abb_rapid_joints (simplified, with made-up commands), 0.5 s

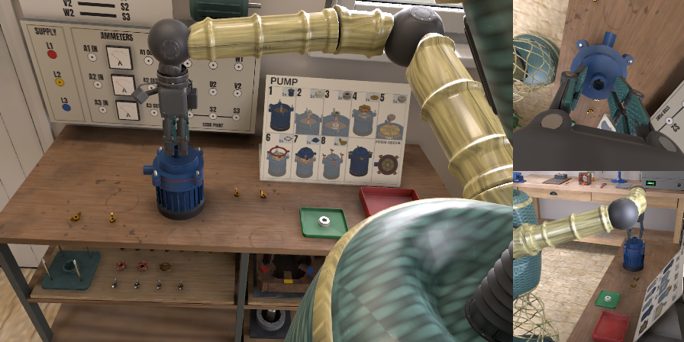R joints 110 17 80 95 109 84 3, 708 115 201, 0 0 -100, 95 -31 0, 48. Torso joints 557. Base. Camera -17 257 693, 71 -35 -62, -38 -92 7
MoveAbsJ [109.6,17.0,79.5,94.6,108.5,84.1,2.7], v10, fine, tool0;
g_MoveTo 48.0;
Set_torso [556.9];
Set_base [0.0,0.0,0.0];

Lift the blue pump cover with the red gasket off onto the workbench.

MoveAbsJ [108.7,17.0,78.8,94.9,107.6,83.0,2.4], v40, fine, tool0;
